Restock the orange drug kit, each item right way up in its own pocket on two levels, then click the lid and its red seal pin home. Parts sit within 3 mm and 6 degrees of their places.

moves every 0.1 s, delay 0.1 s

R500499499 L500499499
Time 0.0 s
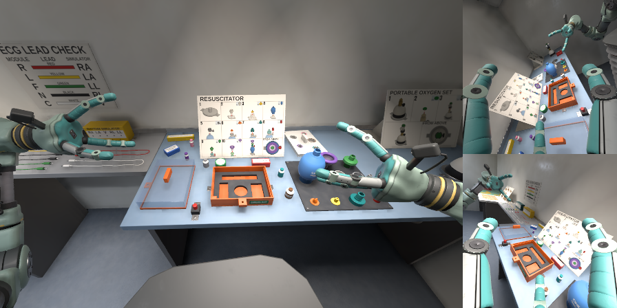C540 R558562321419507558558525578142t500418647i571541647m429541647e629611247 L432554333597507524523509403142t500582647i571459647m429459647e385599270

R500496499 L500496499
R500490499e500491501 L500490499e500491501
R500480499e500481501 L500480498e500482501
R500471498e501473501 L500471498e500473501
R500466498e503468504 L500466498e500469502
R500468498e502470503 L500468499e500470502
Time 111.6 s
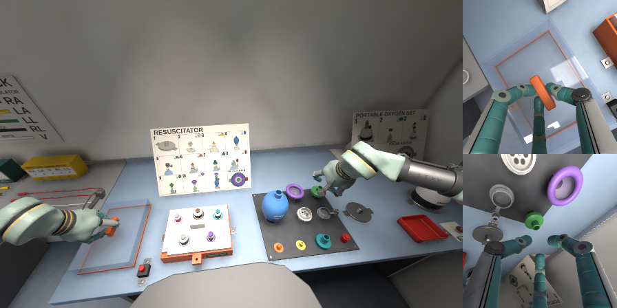C540 R591618354514587548479455587031t500476647i520512646m480512647e638562283 L399635316508591541599487509016t500519647i512491645m488491645e360561234

L496479515495480499500e504491524
L495479516495477499500e505494525
L496480516495477499500
L495481516495476500500
L495482516496476500500t500491496i496506497m503505498
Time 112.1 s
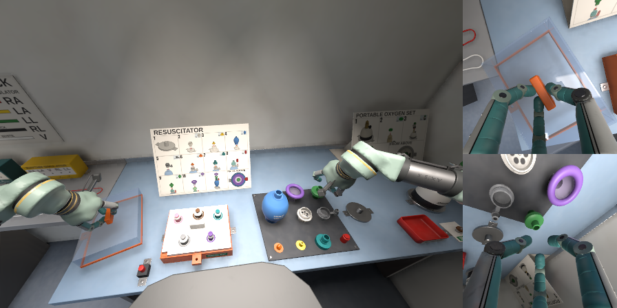C540 R591618354514587548479455587031t500476647i520512646m480512647e638562282 L397627322498594535591487539016t500519647i511491645m489491644e361558242

L495483517496476500500
L495482517497476501500
L495482517498476501500
L495483516499476502500
L495483516499476502500i497507497
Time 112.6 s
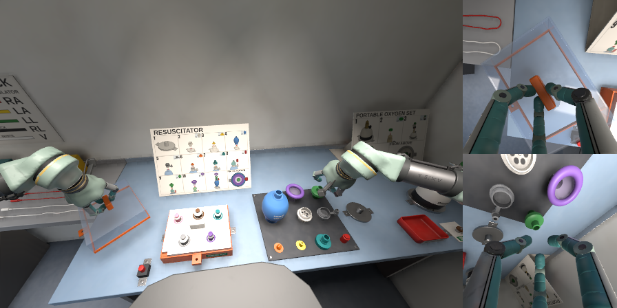C540 R591618354514587548479455587031t500476647i520512646m480512647e638562282 L394620330486595527571490570016t500519647i511491645m489491645e364555253

L495483516499476502500
L495483516500476502500
L495483516501477503500
L495483516501477503500i497507497m502506498
L495482517502477504500
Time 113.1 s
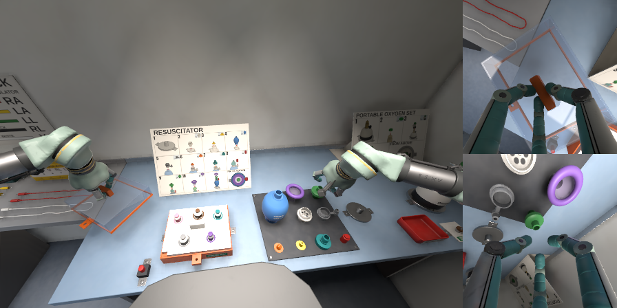C540 R591618354514587548479455587031t500476647i520512646m480512647e638562282 L391615336476595520545493589016t500519647i511491645m489491645e368552264

L495483516502476504500
L495483516503477505500
L495483515503478504500
L496484514503480504500
L497487511503484504500
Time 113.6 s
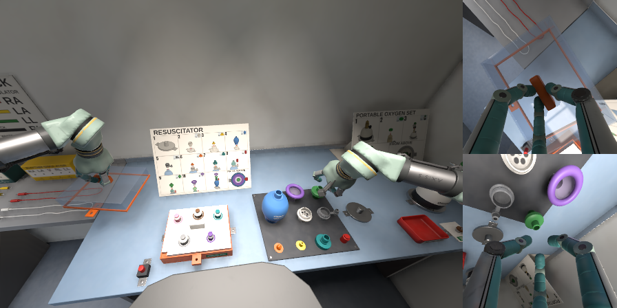C540 R591618354514587548479455587031t500476647i520512646m480512647e638562282 L388607344464592512509491599016t500519647i511491645m488492645e375548274

L497489508503487504500
L498492505502491503500
L499494503502494502500
L499496501
Li498508498m501505499
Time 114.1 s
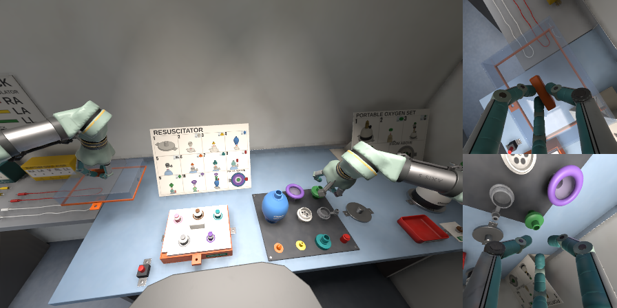C540 R591618354514587548479455587031t500476647i520512646m480512647e638562282 L387604347458590508493488599016t500519647i511491645m488492645e379545280

hold
L500498499500500500500
hold
hold
hold
B498495500
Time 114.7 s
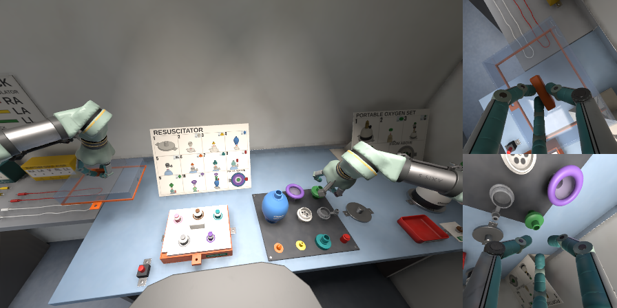C540 R591618354514587548479455587031t500476647i520512646m480512647e638562282 L386604348458590508493488599016t500519647i511491645m488491645e379545280

B493487500
L502497498 B488477500
B482467500
B478458499
B474450499
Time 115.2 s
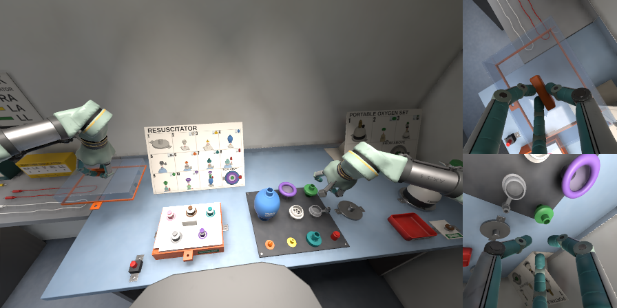C540 R592618353514587548479455587031t500476647i520512646m480512647e638561281 L388604347458590508493488599016t500519647i511491645m488491645e379545280

B471444499
B468439500
B467437500
B466435499
B466435499
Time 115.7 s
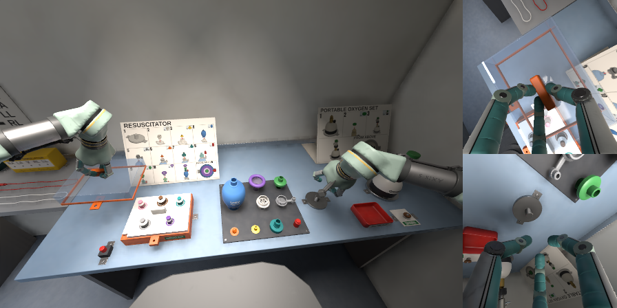C540 R591618354514587548479455587031t500476647i520512646m480512647e635562283 L387604348458590508493488599016t500519647i511491645m488491645e376545281

B466436499
B469440499
B471445499
Li498508497m500506499 B475452500
B478459500
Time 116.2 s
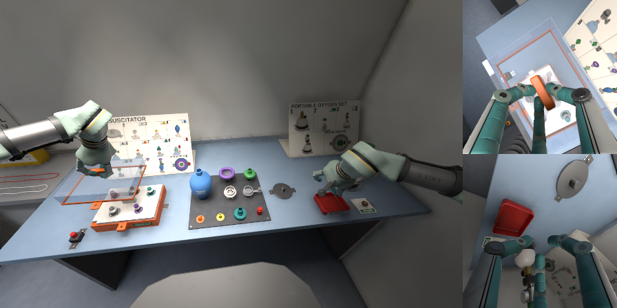C540 R590618354514587548479455587031t500476647i520512646m480512647e634562283 L386603348457590508493488599016t500519647i511491645m488491645e375545281

B483468500
B488477499
B494487500
hold
hold
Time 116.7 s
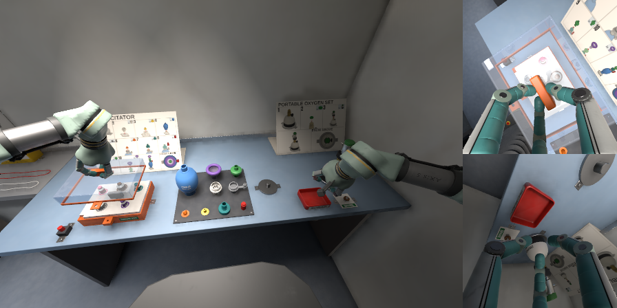C540 R590618354514587548479455587031t500476647i520512646m480512647e636562283 L385603348457590508493488599016t500519647i511491645m488492645e377546281

hold
hold
hold
hold
hold
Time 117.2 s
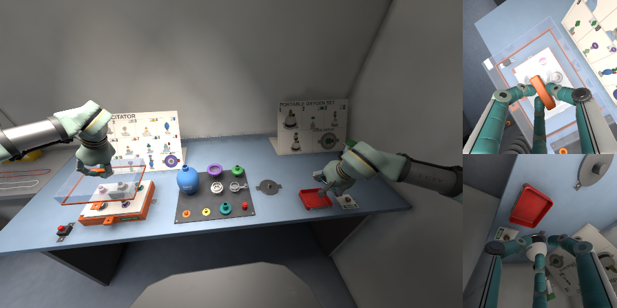C540 R591618354514587548479455587031t500476647i520512646m480512647e638562282 L387604348458590508493488599016t500519647i511491645m488492645e379545280

hold
hold
hold
hold
hold
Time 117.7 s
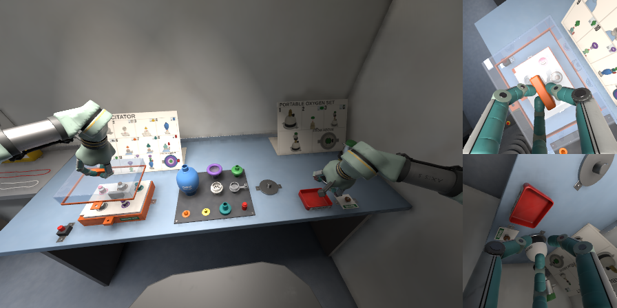C540 R591618354514587548479455587031t500476647i520512646m480512647e638562282 L387604348458590508493488599016t500519647i511491645m488492645e379545280

L500503498
L500511499
L499525498
L499535498
L498539498
L499537498
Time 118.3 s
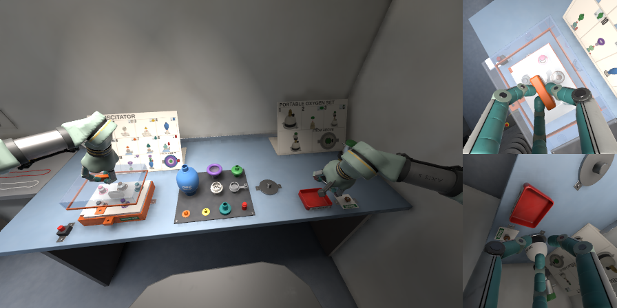C540 R591618354514587548479455587031t500476647i520512646m480512647e638562282 L386613348458590508493488599016t500519647i511491645m488492645e379550280

L499528498
L500518498
L500508499
hold
hold
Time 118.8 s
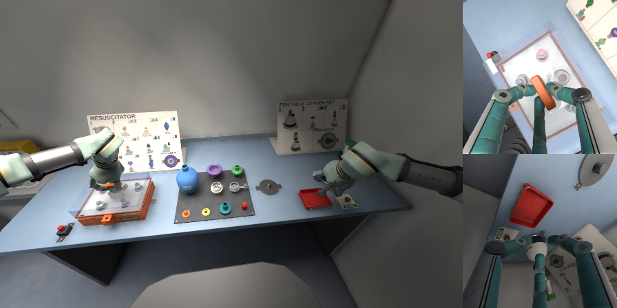C540 R591618354514587548479455587031t500476647i520512646m480512647e638562282 L386623347458590508493488599016t500519647i511492645m488492645e379557281

hold
L499500499
L498503499499501500500
L498506499
L500506499
L500506499500500500500
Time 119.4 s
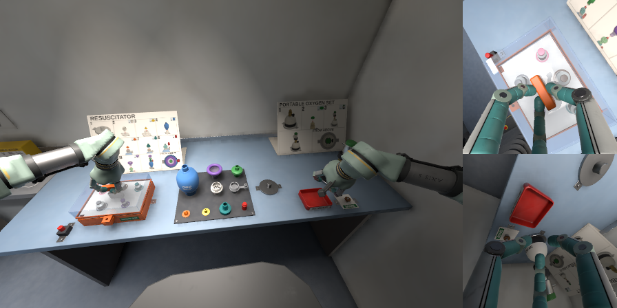C540 R591618354514587548479455587031t500476647i520512646m480512647e638562282 L385625348458591507493489599016t500519647i511492645m488492645e379558281

L500506499
L499508499
L499511499
L498513499
L498515499
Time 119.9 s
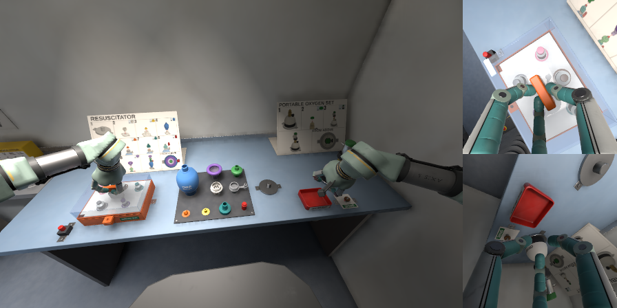C540 R591618354514586548479455587031t500476647i520512646m480512647e637562283 L385627348458590508493488599016t500519646i512492645m489492644e379559282

L497515499t500490496i498508498m497505501
L497514499t500492496i495505497m503504498
hold
hold
hold
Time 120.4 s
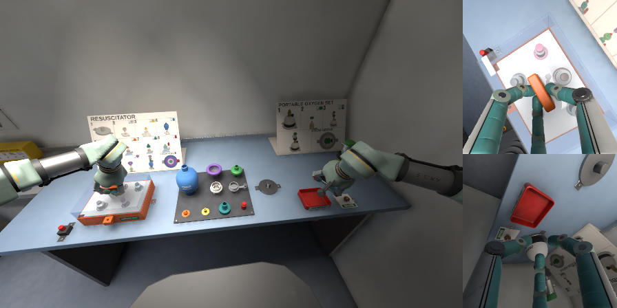C540 R590618355514587548479455587031t500476647i520512646m480512647e637562284 L385629349458591508493488599014t500519646i511491644m494491641e379561283

hold
L496504498
L496499498
L496496498
L496494498
L497494498
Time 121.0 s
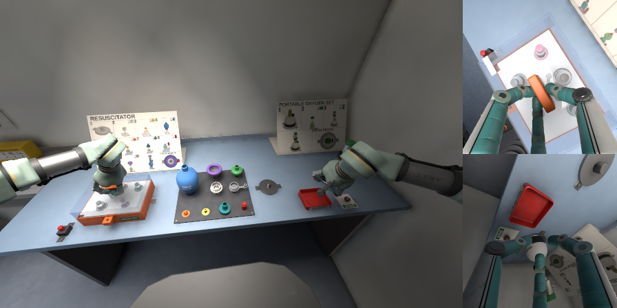C540 R591618354514587548479455587031t500476647i520512646m480512647e637562282 L386628348459591507493489599013t500518646i510490644m492491643e380560281

Lt500492498i498506499m502505499
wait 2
Li499505498m504505497
L497497499t500494497i499504499m503504498
Lt500498499i500501499m501501499
L497496499t500501500i501500500m499500500
L497494499t500502500i502499500m498499500
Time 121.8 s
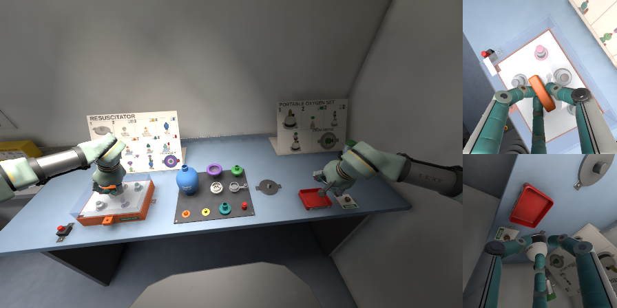C540 R591618354514587548479455587031t500476647i520512646m480512647e638562282 L386628348458591507494489599014t500519647i509490645m491491644e379559281

L498493499t500503500i504499500m497499500
L499490499t500504500i505498500m497498500
L500488497500501500500t500505499i511497501m491497501
L501486491499504500500t500503500i509498502m491498502
L501486484498509500500t500502500i507499502
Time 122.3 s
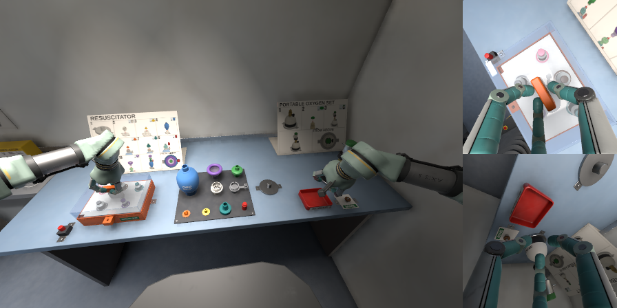C540 R591618354514587548479455587031t500476647i520512646m480512647e638562282 L385625348458590507493489599025t500524647i515488645m486488644e379558281

L500489477499514499500m496499501
L499492472500519499500i502500500
L498496470501521499500m498500501
L497497470501523499500i501500500
L495499472500523500500
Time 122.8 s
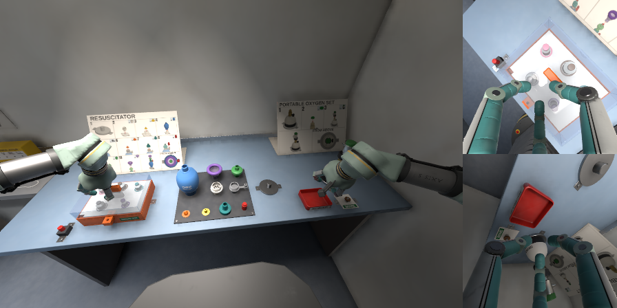C540 R591618354514587548479455587031t500476647i520512646m480512647e638562282 L385621339461591515514489598035t500526647i522487646m479487646e372555270

L494499473498523501500
L493500475497523503500
L492500477497523504500
L490501478496523505500
L489501480495522505500
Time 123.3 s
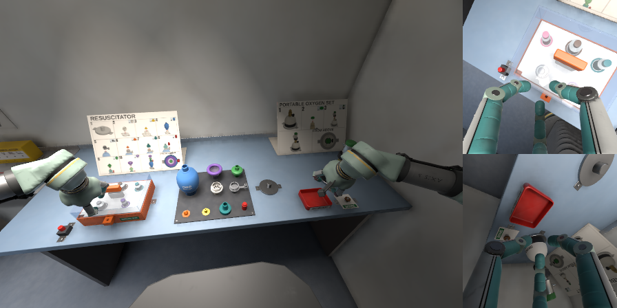C540 R591618354514587548479455587031t500476647i520512646m480512647e638562282 L383621328466590526548493588036t500526647i522487646m478487647e364555255

L488501482494522506500
L488501483494521506500
L487502485494521507500
L486502486493521508500
L485503488492521508500
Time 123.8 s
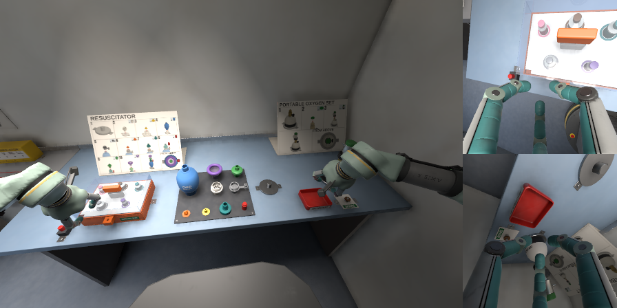C540 R591618354514587548479455587031t500476647i520512646m480512647e638562282 L378622321467590530574505568036t500526647i522487646m478487647e361555244

L484503489492520508500
L483503491492519508500
L482503492491519509500
L481503494491519509500
L481504495490519509500
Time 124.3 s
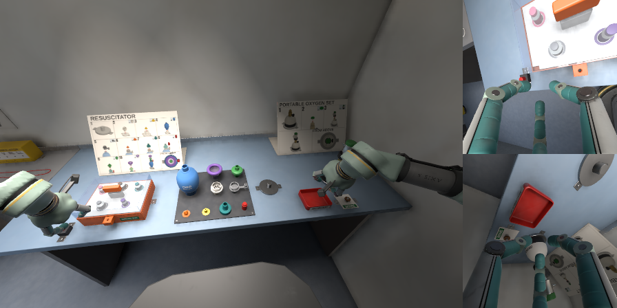C540 R591618354514587548479455587031t500476647i520512646m480512647e638562283 L371624316465589529589521541036t500526647i522487646m478487647e360555239

L480505496490519509500
L480505498490519509500
L478506499490519509500
L477506501489519509500
L476507502489518509500
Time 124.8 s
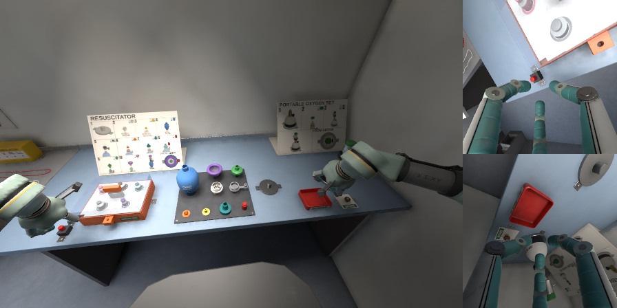C540 R591618354514587548479455587031t500476647i520512646m480512647e638562283 L362627315461589525592537510036t500526647i522487646m478487647e360555237

L475509504489518509500
L476510505489517508500
L477511506490515507500
L481512506491512506500
L484513505493510505500
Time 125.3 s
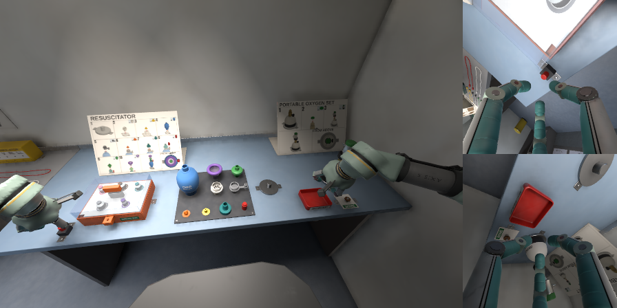C540 R591618354514587548479455587031t500476647i520512646m480512647e638562283 L352631317457588521585547478036t500526647i522487646m478487647e360555240

L490512503
L495510501498503502500
L499506500499501501500e502499509
hold
L500499499
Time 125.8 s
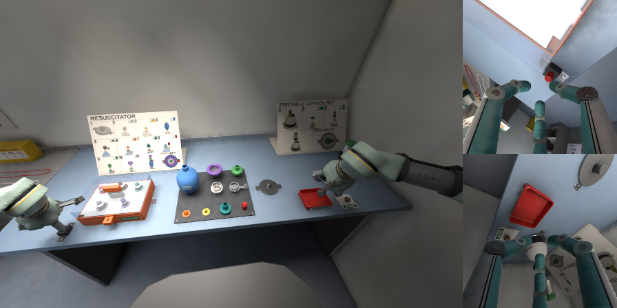C540 R591618354514587548479455587031t500476647i520512646m480512647e638562282 L347636318455587519581549467036t500526647i522487646m478487647e361557244

hold
hold
L501503500t500495500i497502500m504502500
L501509500t500497499i497502499m504502499
L502517500t500493498i492504497m508505497
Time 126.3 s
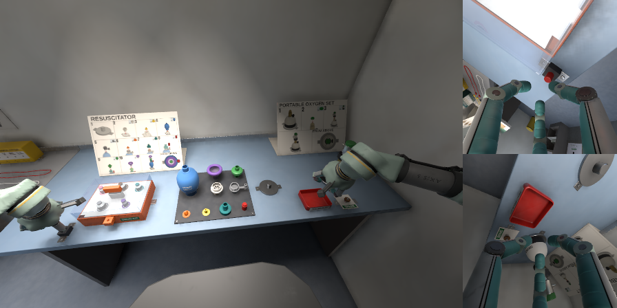C540 R591619354514587548479455587031t500476647i520512646m480512647e638562282 L347638318455587519581549467032t500524647i521488646m479488647e361556244

L501521500t500499500i499500500m501501500
L501519500t500497499i497502499m503502499
L500514499t500501501i501500502m498499502
L500507499t500498500i498501500m502501500
Lt500502501i502499501m499499501
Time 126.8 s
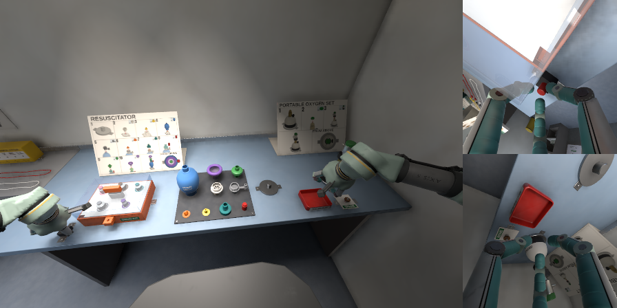C540 R591619354514587548479455587031t500476647i520512646m480512647e638562282 L347646319455587519581549467024t500519646i517490646m483490646e362559247

Lt500503501i501499500
L500500499t500504502i501499501
hold
Lt500500502i497502500m503502500
L500501499t500498501i496503500m504502500
L500503499t500497501i495503500m504502500
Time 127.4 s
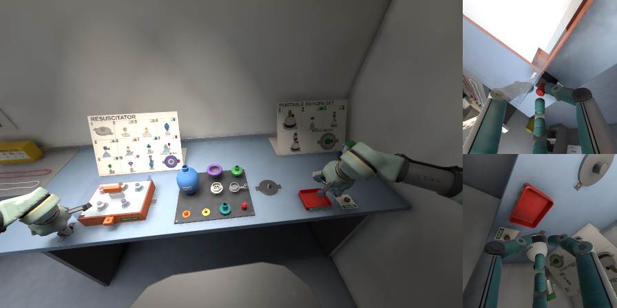C540 R591619354514587548479455587031t500476647i520512646m480512647e638562283 L347646319455587519581549467021t500517646i517490647m484491647e362560247

Lt500501501i496503500m504502500
Lt500503501i495503500m504503500
Lt500497499i493504497m506504497
Lt500495498i492504495m507504495
L499499499t500494498i492504495m508504495
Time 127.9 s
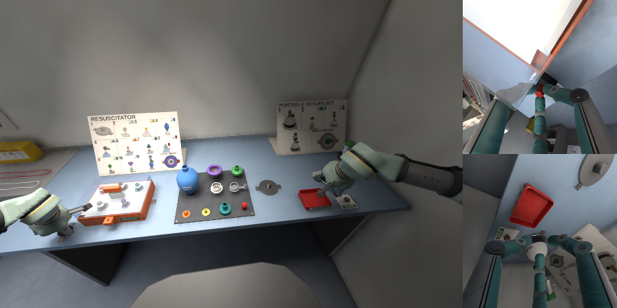C540 R591619354514587548479455587031t500476647i520512646m480512647e638562283 L347647319455587519581549467013t500514645i513493647m487493647e362560248

L499496499i491505495m509505495
L499492499t500494498i490506495m510505495
L499488499t500492496i489506494m511506494
L499485499
L500484497t500490495i487507492m512506493
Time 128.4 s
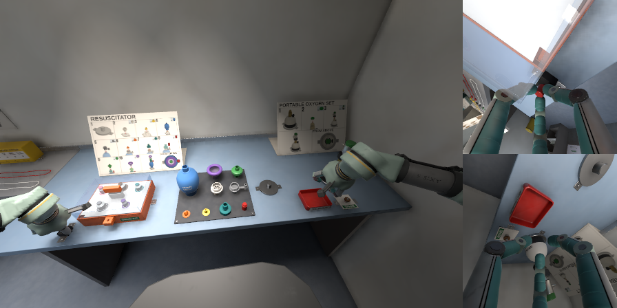C540 R591619354514587548479455587031t500476647i520512646m480512647e638562282 L348645319455587519581549467012t500514645i513494646m488493646e362559247

L506483490500503500500t500490495i486507492m513507492
L513483480499508499500t500489495i485508491m514508492
L522484472498514498500t500489494m515508491
L527486467497518497500t500488494i484509490m516509490
L531488469497521497500t500487493i483510489m517509489
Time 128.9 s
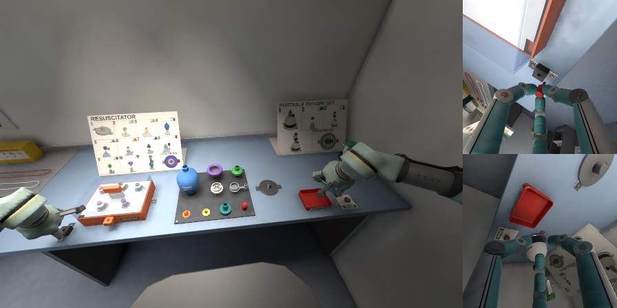C540 R591619354514587548479455587031t500476647i520512646m480512647e638562282 L352638312458588522577547458011t500513645i512494646m488493646e360557239

L532489474498522497500i482510489m518510489
L532490481499523498500t500486492i481511487m519510488
L532491487499523498500t500485492i480511487m520511488
L531491494500523498500t500484491i479512486m521512486
L531492500500523499500i478512485
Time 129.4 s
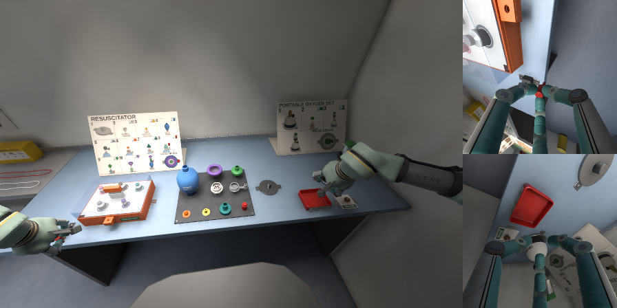C540 R591619354514587548479455587031t500476647i520512646m480512647e638562283 L367634304470590532560544433011t500513645i512494646m488494646e359557224

L529493506501522499500t500483490i477512484m522513484
L529494512501522500500t500482490i476513484m523513484
L529495518502522500500t500481489i475513483m524513483
L528495524503522501500i475514482m525514482
L526497528503521501500t500480488i474515481m526514481
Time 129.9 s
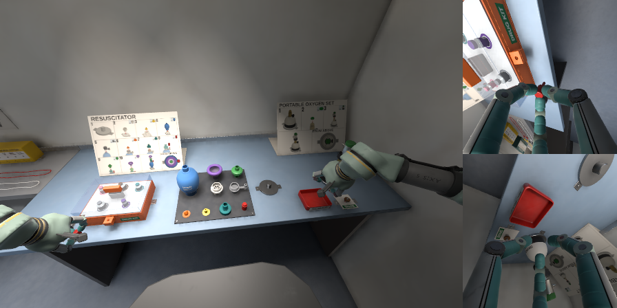C540 R591619354514587548479455587031t500476647i520512646m480512647e638562283 L380632309483589541535545418010t500512645i512494646m488494645e359557224

L522498530503519501500i473515480m527515480
Re500500501 L518500529503515501500t500479487i472516479m528515479e503495529
L514502525503512500500t500478486i471516478m528516478
L508504517502507500500i470516476m529516477
L504506508t500477485i470517476m530517476
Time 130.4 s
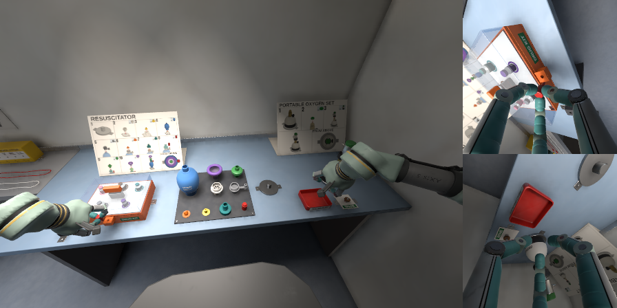C540 R591619354514587548479455587031t500476647i520512646m480512647e638562283 L388632322493587548513549414010t500512645i512494646m488494645e359556235

L501505501t500477484i469517474m530517475
Lt500476484i468518474m531518474
Lt500476483i468518472m532518473
hold
hold
L500499501499500500500
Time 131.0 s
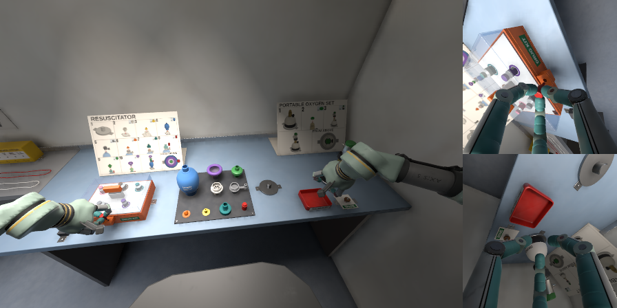C540 R591619354514587548479455587031t500476647i520512646m480512647e638562283 L389634323494587549512549414009t500511644i512494645m488494645e360556237

L500500502498500500500
L500501503497500500500
L500503502496500500500
L501503501
L501504500
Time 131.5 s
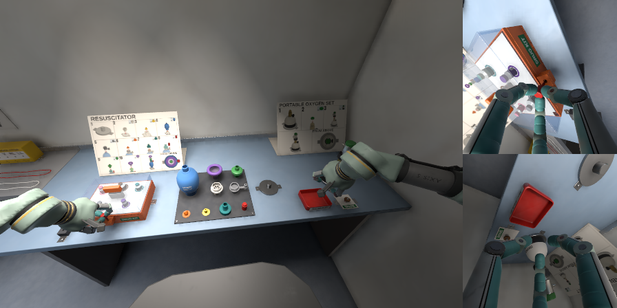C540 R591619354514587548479455587031t500476647i520512646m480512647e638562283 L388635324494589545512546412009t500511644i512494645m488494645e360556240

L500504499
L500505499
hold
hold
hold
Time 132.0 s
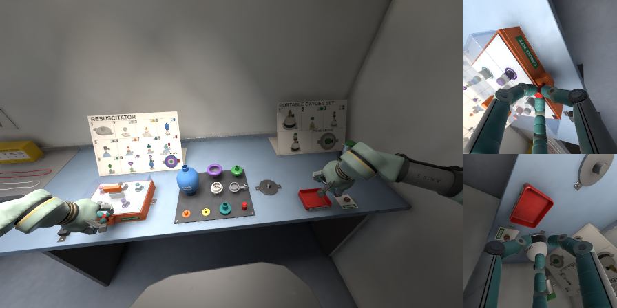C540 R591619355514587548479455587031t500476647i520512646m480512647e638562283 L388636324494589545512545412009t500511644i512494645m488494645e360556241

L500504500
L500506500
L500507500
hold
hold
hold
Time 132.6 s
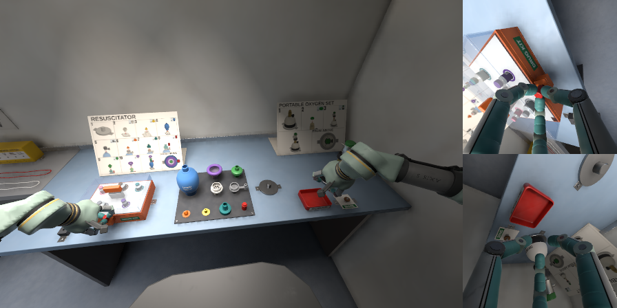C540 R591619355514587548479455587031t500476647i520512646m480512647e638562283 L388638324494589545512545412009t500511644i512494645m488493645e360557242

L500504500
L500507500t500477485i467518472m533518472
L500510500
L499512501
L499512501
hold
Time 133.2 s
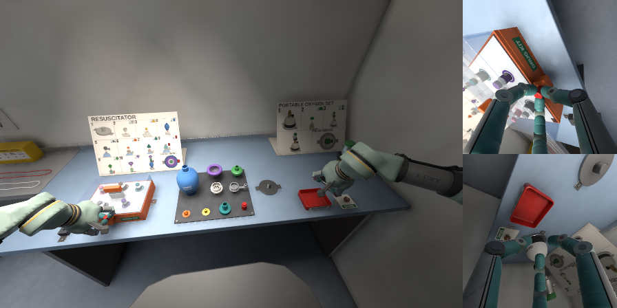C540 R591619355514586548479455587031t500476647i520512646m480512647e637562284 L388639325493589545512546412009t500510644i512493645m488493645e360557243

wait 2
L499504501
L499501501
L499499501
hold
L500499500
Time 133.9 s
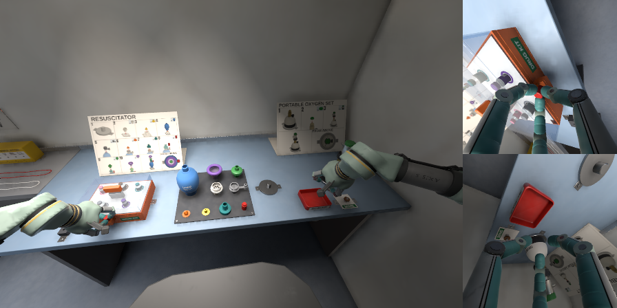C540 R591619355514587548479455587031t500476647i520512646m480512647e637562283 L388640325494589545512545412009t500511644i512494645m488494645e360557243

hold
L500499501
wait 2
L500498500t500487493i481510488m519510488
Lt500499500i499500500m501500500
L500496500t500501500i501499500m499499500
L500494499t500502500i501499500m498499500
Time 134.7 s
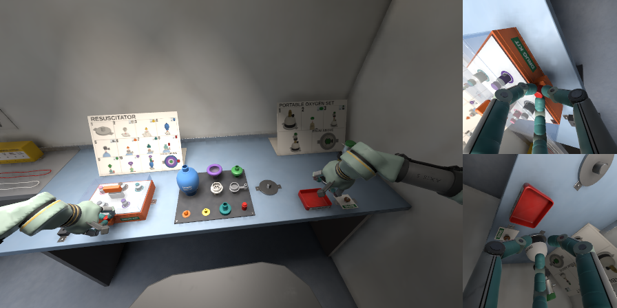C540 R591619355514587548479455587031t500476647i520512646m480512647e638562283 L389639324494589544512545411012t500512645i513493646m487493646e361557242

L500491499t500501499
L501487499
L505480498
L510472496m500499500
L518463494i501499500m499499500
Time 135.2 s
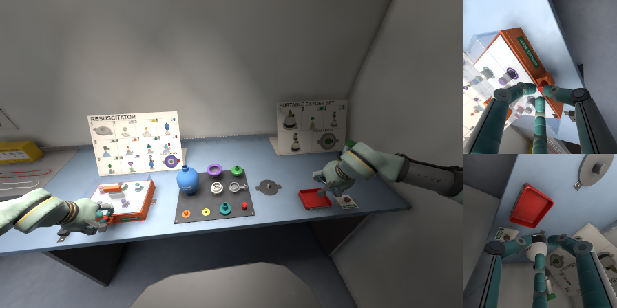C540 R591619354514587548479455587031t500476647i520512646m480512647e638562283 L389634324494589545512545412014t500514644i514493646m486493646e360556241

L525458492t500502501i502499500m499499500e501485501
L528457491t500504502i502498500m498499500e502482505
L527460491t500504502e501484505
L523465492t500503502m499499501
L518473494
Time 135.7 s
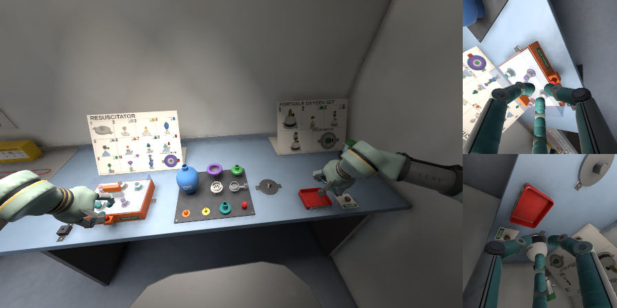C540 R591618354514587548479455587031t500476647i520512646m480512647e638562282 L400617321494589545512545412020t500517646i516491646m484491646e360550240

L513482496
L508487497
Li501500501
hold
L500498499
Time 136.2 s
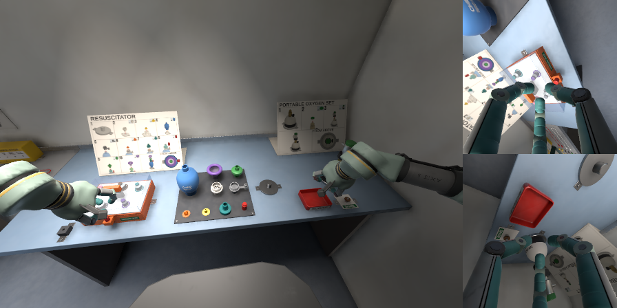C540 R591618354514587548479455587031t500476647i520512646m480512647e638562282 L404611320494589544512545411022t500519647i516490647m484491647e361547242

hold
hold
hold
hold
hold
